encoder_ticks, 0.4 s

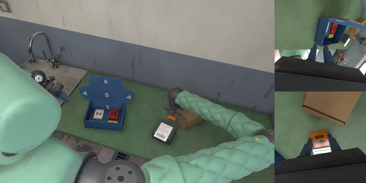R joints 81 58 -104 106 69 -67 66, 747 -350 120, 17 -4 -98, -20 -98 1, 50. L joints 82 72 -107 119 107 -38 40, 624 284 173, 12 -63 -76, 14 -75 65, 22. Torso joints 865. Base. Camera -113 -320 1111, 70 16 -70, 27 -96 4
2968,2706,870,3259,2828,1284,2804,50,2981,2872,828,3397,3268,1620,2502,22,865,0,0,2048

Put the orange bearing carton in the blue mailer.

2963,2613,867,3313,2799,1255,2878,47,2981,2871,828,3397,3267,1621,2503,22,865,0,0,2048
